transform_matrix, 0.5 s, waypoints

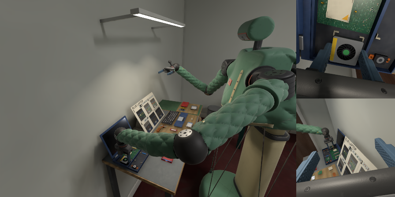R 635 -442 474, 62 77 -14, 78 -63 2, 110. L 882 272 35, 0 0 -100, -95 32 0, 53. Base. Camera 584 939 771, 15 -91 -38, -99 -14 -6
right matrix: 0.074 0.778 0.624 0.635 0.124 -0.628 0.768 -0.442 0.990 0.021 -0.143 0.474; gripper: 0.110
left matrix: -0.324 -0.946 -0.001 0.882 -0.946 0.324 0.003 0.272 -0.002 0.002 -1.000 0.035; gripper: 0.053
base: 0.000 0.000 0.000

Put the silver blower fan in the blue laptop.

right matrix: 0.073 0.778 0.624 0.635 0.125 -0.628 0.768 -0.442 0.989 0.022 -0.143 0.474
left matrix: -0.324 -0.946 -0.010 0.882 -0.946 0.324 0.001 0.272 0.002 0.010 -1.000 0.019; gripper: 0.044
